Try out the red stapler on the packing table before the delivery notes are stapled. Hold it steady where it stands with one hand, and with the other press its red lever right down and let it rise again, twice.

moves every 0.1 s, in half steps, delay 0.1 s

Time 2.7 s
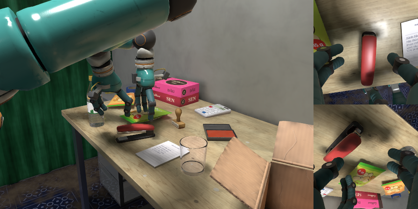C519 R465573444509593536406496533069t500456645i512542647m488542647e506494369 L490578452500600500536500407069t500544645i512457646m488457646e417515466

R503506497t500512500i500488500m500488500 L500530489t500495500i500505500m500505500
R504508493t500504500i500496500m500496500 L500542492t500499500i500501500m500501500
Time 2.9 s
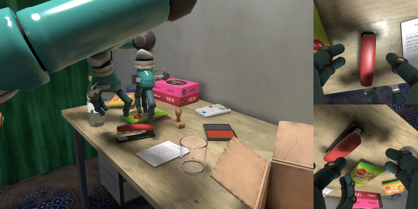C519 R466573444509593536406496533056t500463645i512537647m488537647e506494369 L490579452500600500536500407063t500540645i512460646m488460646e417516466

R504510493t500513497i500490498m500490498 L499546496t500492499i500506500m500506500
R504510493500500497500t500504499i500497499m500497499 L499544499t500498500i500503500m500503500
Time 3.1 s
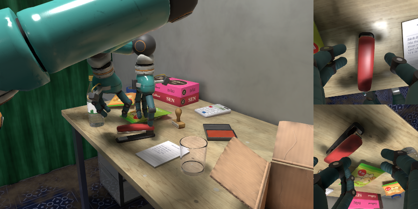C519 R466574443509593536406496533046t500468645i512531647m488531647e506494369 L490583451500600500536500407059t500539645i512462646m488462646e417518466

R503508494t500512497i500490498m500490498 L500536500t500492499i500507499m500507499
R501506496500500500500t500495502i500502501m500502501 L500528500500498500500t500501500i500501500m500501500
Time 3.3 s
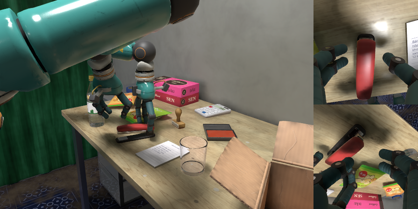C519 R466575442510593537406497533035t500474644i512527646m488527646e507495368 L490588450500600500536500407053t500535645i512465646m488465646e417521466

R503504497 L500514500i500499500m500499500
L500506500
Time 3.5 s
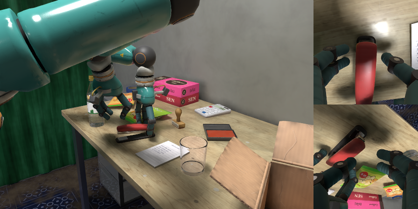C519 R467576442510593537406497533031t500477643i512524645m488524645e507495368 L490591450500600500536500407049t500533645i512467646m488467646e418523465

hold
hold
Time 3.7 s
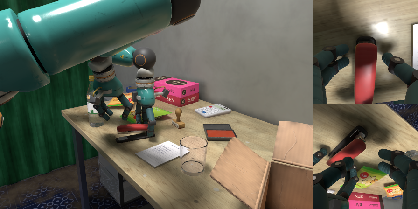C519 R467576442510593537406497533039t500471645i512528646m488528646e507495368 L490592450500600500536500407052t500535645i512466646m488466646e418523465

Rt500501500i500499500m500499500 Li500501500m500501500
Rt500505500i500495500m500495500 L500502500t500496500i500505500m500505500
L500508500
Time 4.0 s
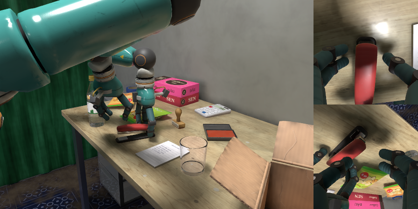C519 R467576442510593537406497533042t500470646i512529646m488529646e507495368 L490592450500600500537500407053t500536645i512465646m488465646e418523465

Rt500505500i500495500m500495500 L500512500t500496500i500505500m500505500
Rt500505500i500495500m500495500 L500512500t500497500i500502500m500502500
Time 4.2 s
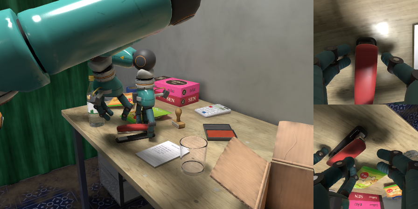C519 R467576442510593537406497533034t500474646i512525646m488525646e507495368 L490593450500600500537500407047t500533645i512469646m488469646e418523465

Rt500505500i500495500m500495500 L500510500t500489498i500508499m500508499
Rt500505500i500495500m500495500 L500510500t500497500i500503500m500503500
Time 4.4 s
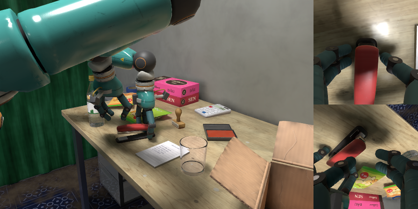C519 R467576442510593537406497533029t500477646i512522646m488522646e507495368 L490595450500600500536500407044t500531645i512470646m488470646e418524465

Rt500505500i500495500m500495500 L500500500t500491498i500508499m500508499
Rt500505500i500495500m500495500 Lt500504501i500498501m500498501
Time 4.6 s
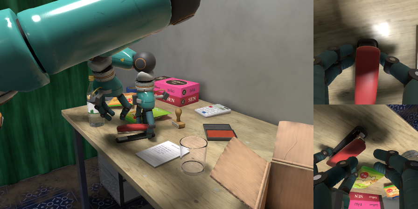C519 R467576442510593537406497533023t500480646i512519646m488519646e507495368 L490595451500600501537501407036t500526644i512473646m488473646e418524465

Rt500505500i500495500m500495500
Rt500505500i500495500m500495500 Lm500496501
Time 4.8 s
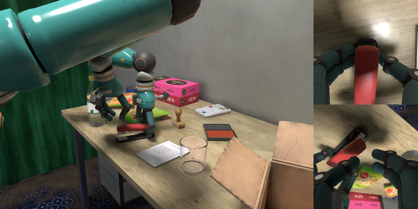C519 R467576442510593537406497533019t500482646i512517646m488517646e507495368 L490595451500600500536500407032t500524644i512475646m488475646e418524465

Rt500505500i500495500m500495500 L500500500m500497501
Rt500505500i500495500m500495500 Li500498500m500498500
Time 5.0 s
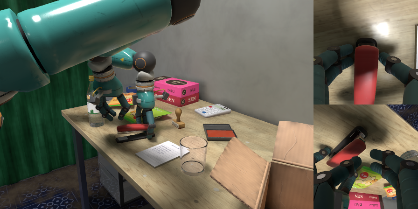C519 R467576442510593537406497533012t500485646i512514646m488514646e507495368 L490594450500600500536500407040t500529645i512472647m488472647e418524465

Rt500505500i500495500m500495500 Li500498500m500498500
Rt500505500i500495500m500495500 Li500498500m500498500
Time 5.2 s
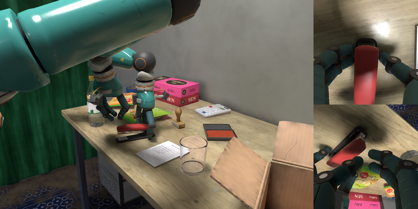C519 R467576442510593537406497533006t500488646i512511647m488511647e507495368 L490594450500600500537500407041t500529645i512471647m488472647e418524465

Rt500505500i500495500m500495500 Lt500496500i500504500m500504500
Rt500504500i500495500m500495500 L500502500
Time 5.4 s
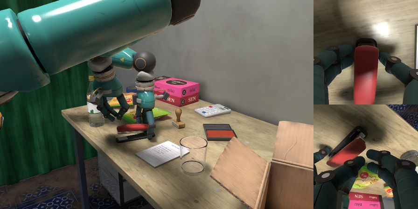C519 R467576442510593537406497533002t500490646i512509647m488509647e507495368 L490594450500600500536500407041t500530645i512471646m488471646e418524465

R500502500t500506497i500496498m500496498 L500504500t500496500i500505500m500505500
R500504500t500514493i500489495m500489495 Lt500496500i500505500m500505500
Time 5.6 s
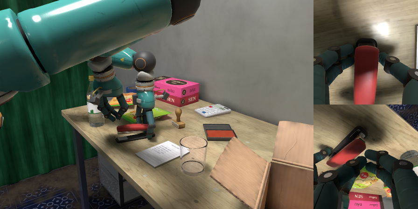C519 R467576442510593537406497533000t500494646i512506647m488506647e507495368 L490594451500600500537500407036t500526645i512474646m488474646e418524465

R501506501t500522487i500483491m500483491 Lt500496500i500505500m500505500
R504506501t500517491i500486494m500486494 Lt500496500i500505500
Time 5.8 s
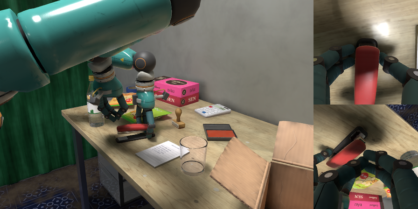C519 R467576442510593537406497533000t500496644i512504646m488504646e507495368 L490595451500600500537500407033t500525645i512475646m488475646e418524465

R507506501t500509495i500492497m500492497 Lt500501500i500505500m500505500
R511506503t500502499i500498500m500498500 Li500505500m500505500
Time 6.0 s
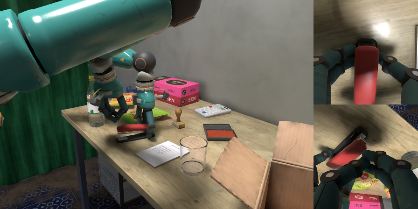C519 R467577442510593536406497533000t500498643i512503645m488503645e507496368 L490595451500600500537500407029t500524645i512477646m488477646e418524465

R514506506t500498500i500501500m500501500 Lt500496499i500503499m500502499
R516508507t500499500i500501500m500501500 Lt500492498m500502499
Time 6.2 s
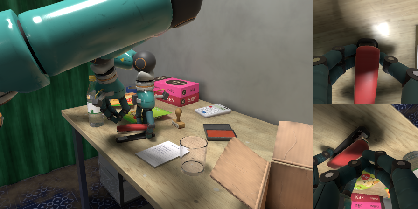C519 R468578442510593537406497533000t500497644i512503646m488503646e508496368 L490594451500600501537501407029t500525645i512479647m488478647e418524465

R514510506 L500506497
R511512503 Li500503499m500503499
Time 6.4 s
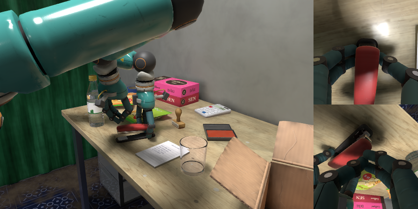C519 R470579443510593536406497533000t500496644i512504646m488504646e508497368 L490595451500600500536500407027t500523645i512479646m488478646e418524465

R506514503 Lt500495499
R501518501
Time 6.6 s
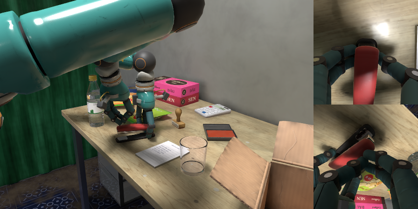C519 R471580443510593537406497533000t500496644i512504646m488504646e508498367 L490595450500600500536500407027t500522645i512478646m488478646e418524465

R497522500t500501500
R497530500
